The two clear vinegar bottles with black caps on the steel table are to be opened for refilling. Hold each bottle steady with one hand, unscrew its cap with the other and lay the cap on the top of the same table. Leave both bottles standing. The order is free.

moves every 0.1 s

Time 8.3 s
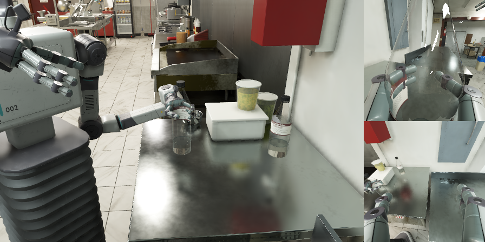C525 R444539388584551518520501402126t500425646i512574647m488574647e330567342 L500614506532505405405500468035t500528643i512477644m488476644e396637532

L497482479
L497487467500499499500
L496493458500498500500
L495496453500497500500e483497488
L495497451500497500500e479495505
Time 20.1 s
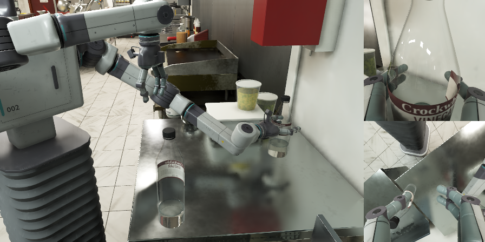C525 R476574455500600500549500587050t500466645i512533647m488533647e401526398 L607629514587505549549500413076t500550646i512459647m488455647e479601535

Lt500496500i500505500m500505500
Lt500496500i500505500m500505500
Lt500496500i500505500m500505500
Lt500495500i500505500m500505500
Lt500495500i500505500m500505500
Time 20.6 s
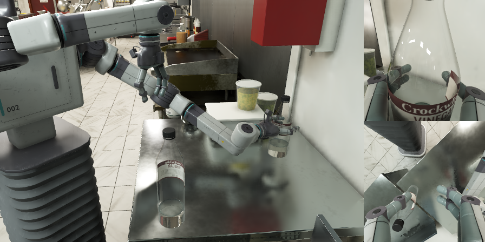C525 R476574455500600500558500581050t500466645i512533647m488533647e401526399 L607629514587505549549500413061t500543645i512467647m488462647e479601535

Lt500495500i500505500m500505500
Lt500495500i500501500m500505500
Lt500495500i500499500m500505500
Lt500501500m500505500
Lt500501500m500505500
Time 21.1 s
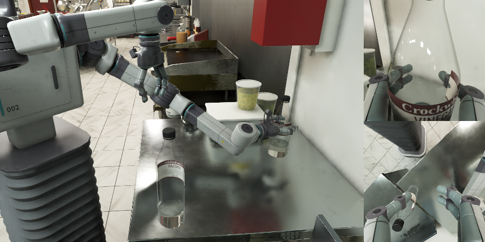C525 R476574455500600500558500581050t500466645i512533647m488533647e401526398 L607629514587505549549500413052t500538646i512468647m488469647e479601535

Lt500488498i500510498m500508498
Lt500473493i500519495m500517495
Lt500464488i500526492m500524492
Lt500469489i500522493
Lt500473491
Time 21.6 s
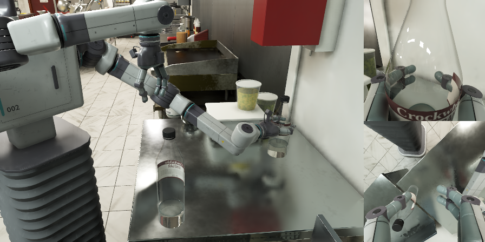C525 R476574455500600500558500581050t500466645i512533647m488533647e401526398 L607629514587505549549500413036t500528643i512476644m488475644e479601535

Li500519495
hold
R497498500
L497497500
hold
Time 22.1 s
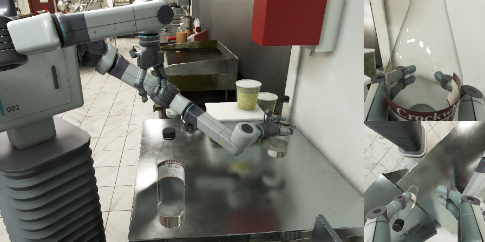C525 R476574455500600500558500581050t500466645i512533647m488533647e401526398 L607629514587505549549500413036t500529643i512476643m488475644e479601536

hold
hold
L497490500
L495483499
L488479495
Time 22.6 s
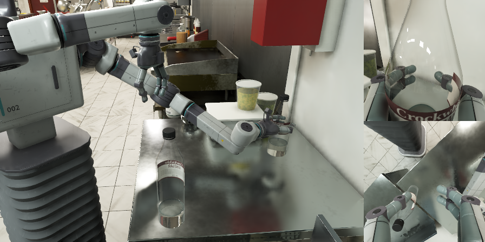C525 R476574455500600500558500582050t500466645i512533647m488533647e401526398 L607627514587505549549500413036t500529643i512476643m488475644e479601537

L478481490
L467486484500502500500
L459492480500504500500
L454496478500506500500
L453497478500508500500
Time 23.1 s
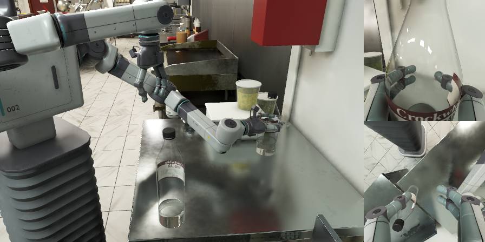C525 R476574455500600500558500581050t500466645i512533647m488533647e401526398 L590622506590505544544500410036t500529643i512476643m488475644e475602549

L454497478500510500500
L454498478500512500500
L453498478500513500500
L454497478500513500500
L454497477500513501500
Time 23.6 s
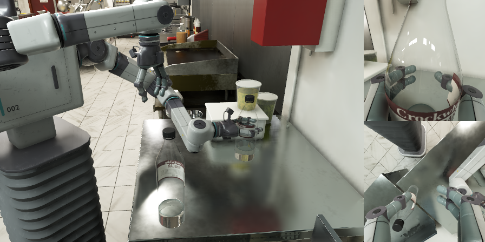C525 R476574455500600500558500582050t500466645i512533647m488533647e401526398 L570622495596505526526500403036t500529643i512476643m488475644e469599563

L453498477500514501500
L454498478500515500500
L453498479500515500500
L454497479500515500500
L454497477500515500500
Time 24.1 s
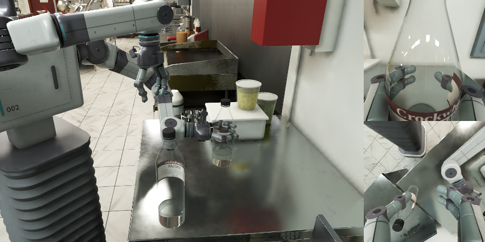C525 R476574455500600500558500581050t500466645i512533647m488533647e401526398 L544622482600506498498501400036t500529643i512476643m488475644e467593572

L454498477500515500500
L454499477500515500500
L455498479500514500500
L455498478500514500500
L454498478500514500500
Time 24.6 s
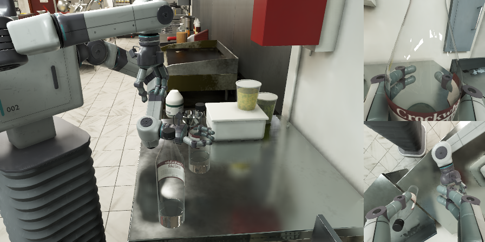C525 R476574455500600500558500581050t500466645i512533647m488533647e401526398 L523622471597506475475500403036t500529643i512476643m488475644e465591576

L455498478500513500500
L454498478500512500500
L454498477500510500500
L455498477500508500500
L456499478500506500500
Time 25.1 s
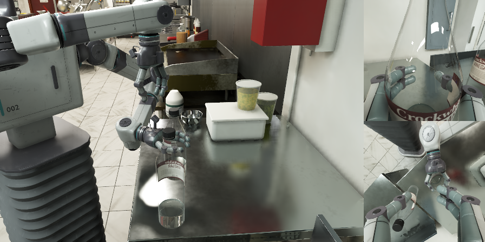C525 R476574455500600500558500582050t500466645i512533647m488533647e401526398 L498622458589505455455500411036t500529643i512476643m488475644e461598574

L463500481500504500500
L471503485
L479506489
L485509493
L490510496
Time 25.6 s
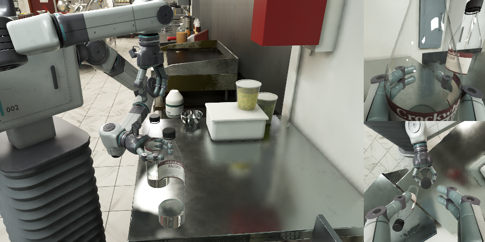C525 R476574455500600500558500582050t500466645i512533647m488533647e401526399 L484625451587505452452500413036t500529643i512476643m488475644e456608569

L494509498
L497508499
L498508500
L498504500
hold
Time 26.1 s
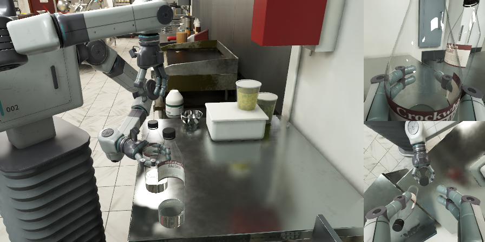C525 R476574455500600500558500582050t500466645i512533647m488533647e401526399 L483629450587505452452500413036t500528643i512476643m488475644e455610568

hold
hold
R498506500500501500500
R497514500500503500500
R496523500500505500500
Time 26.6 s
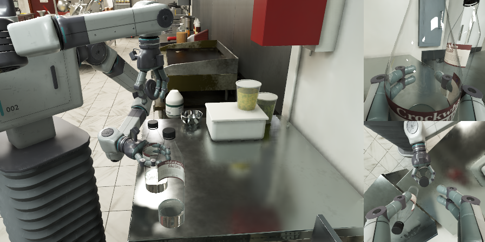C525 R476577455500600500559500580050t500466645i512533647m488533647e401527398 L483629450587505452451500413036t500529643i512476643m488475644e455610568

R496528501501507499500
R497530501501507499500
R497528501500506500500
R497524500500504500500
R497520500
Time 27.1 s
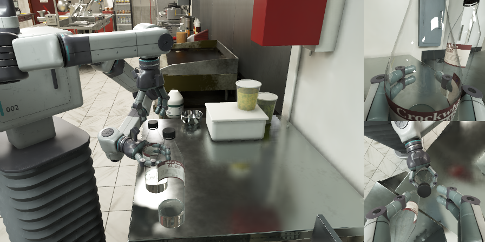C525 R475592455500600500568500574050t500466645i512533647m488533647e402533395 L483629450587505452451500413036t500528643i512476643m488475644e455610568

R498515500500501500500
R498511500
R499506500
hold
hold
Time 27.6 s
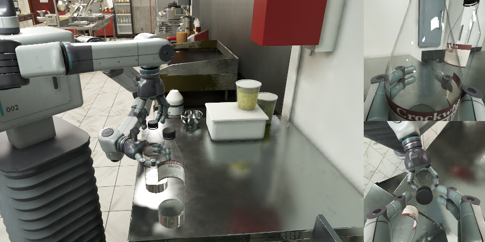C525 R475597455500600500568500573050t500466645i512533647m488533647e403536395 L483629450587505452451500413036t500528643i512476643m488475644e455610568

hold
Rt500505500i500495500m500495500
R498498500
Rt500505500i500494500m500494500
Rt500505500i500494500m500494500
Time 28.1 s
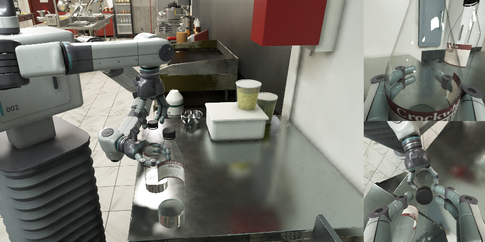C525 R475597455500600500568500573041t500470645i512528647m488528647e403536395 L483629450587505452451500413036t500528643i512476643m488475644e455610568

Rt500505500i500494500m500494500
Rt500505500i500494500m500494500
Rt500505500i500494500m500494500
Rt500505500i500494500m500494500
Rt500499500i500494500m500499500
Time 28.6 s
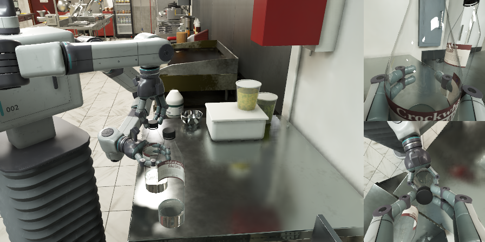C525 R475597455500600500568500573028t500476646i512520647m488521647e403536395 L483629450587505452451500413036t500528643i512476643m488475644e455610568

Rt500499500i500494500
Rt500507498i500495498m500493498
Rt500520493i500488495m500484495
Rt500526489i500483492m500480492
Ri500484493
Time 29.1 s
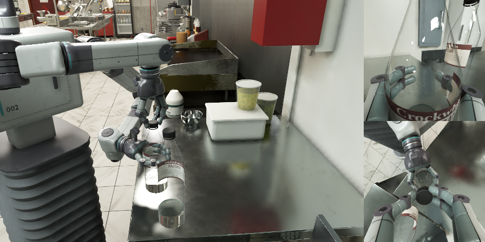C525 R475597455500600500568500573024t500477645i512516646m488520647e403536395 L483629450587505452451500413036t500528643i512476643m488475644e455610568

Rt500524490
Rt500527488i500482492m500478491
Rt500529486i500480491m500476490
Rt500532484i500477490m500474489
hold
hold
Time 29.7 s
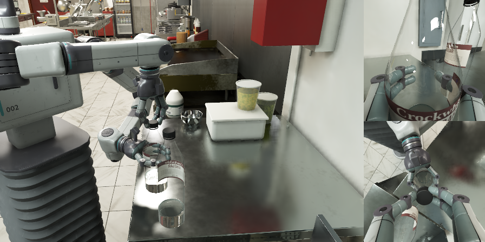C525 R475597455500600500568500573022t500478645i512516646m488520647e402536395 L483629450587505452452500412036t500528643i512476643m488475644e455610568

Ri500478490
hold
R498498500500500500500
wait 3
R499498500500494500500
R498498500500488500500
